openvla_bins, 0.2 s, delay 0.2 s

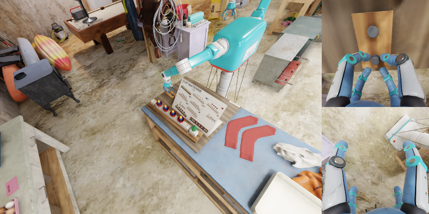R 716 -955 1416, 12 62 78, -75 57 -34, 126, tips 0 -73 123, 72 0 123, 0 72 123, -72 0 123. L 77 -171 1374, 13 60 79, -14 80 -58, 31, tips 0 22 123, 22 0 123, 0 -22 123, -22 0 123. Base. Camera 1849, -14 -61 -78

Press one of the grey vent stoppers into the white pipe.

128 128 128 128 128 128 255 128 128 128 128 128 128 128 128 128 128 128 128 129 129 129 128 128 128 64 128 128 128 128 128 128 128 128 128 128 128 128 128 128 128
